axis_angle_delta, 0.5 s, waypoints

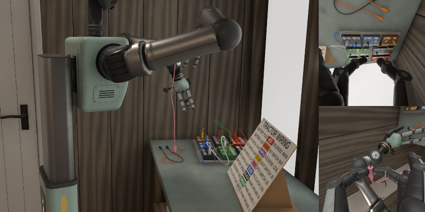R 518 78 558, 15 88 -46, -19 -43 -88, 5, tips 0 -14 129, 23 81 143, 0 9 131, -23 81 143. L 593 199 272, 38 -2 -93, 43 89 15, 21, tips 0 20 145, 23 -103 129, 0 -18 147, -23 -101 131. Base. Camera -331 -1345 606, 43 88 -19, 90 -44 1

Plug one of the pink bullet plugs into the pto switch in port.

right position: -0.1 0.1 -0.1; gripper: 0.0; thumb: 0.0 0.3 -0.2; index: 0.0 0.0 0.0; middle: 0.0 -0.6 -0.3; ring: 0.0 0.0 0.0
left position: 0.0 0.0 0.0; gripper: 2.1; thumb: 0.0 0.1 0.0; index: 0.0 -0.1 -0.1; middle: 0.0 0.0 0.0; ring: 0.0 -0.2 -0.2
base: 0.0 0.0 0.0
